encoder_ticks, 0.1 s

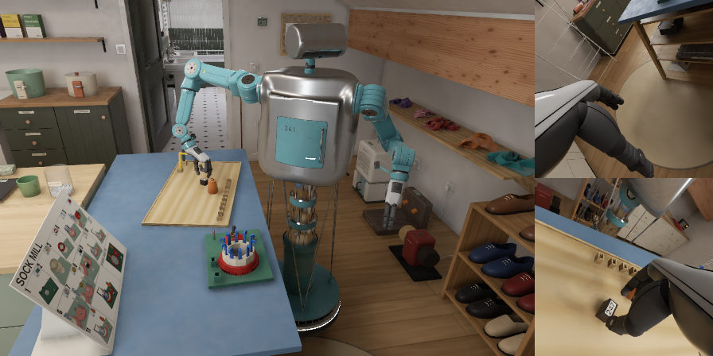R joints 62 112 -121 107 143 -43 -135, 94 -464 63, 0 -1 -100, 18 98 -1, 26, tips 15 19 124, 15 75 125, 6 43 74. L joints -45 14 35 144 39 -73 -4, 192 366 89, -14 -3 -99, -99 -5 14, 96, tips 15 12 123, 21 -106 124, 4 -106 125. Torso joints 391. Base. Camera 1375 311 794, -84 -30 -45, -34 94 1
2755,3317,673,3263,3680,1563,512,26,15,19,124,15,75,125,6,43,74,1535,2210,2441,3684,2487,1218,1999,96,15,12,123,21,-106,124,4,-106,125,391,0,0,2048

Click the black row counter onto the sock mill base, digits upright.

2782,3273,620,3225,3707,1571,465,21,15,23,124,15,72,125,6,43,74,1535,2210,2441,3684,2487,1218,1999,96,15,12,123,21,-106,124,4,-106,125,391,0,0,2048
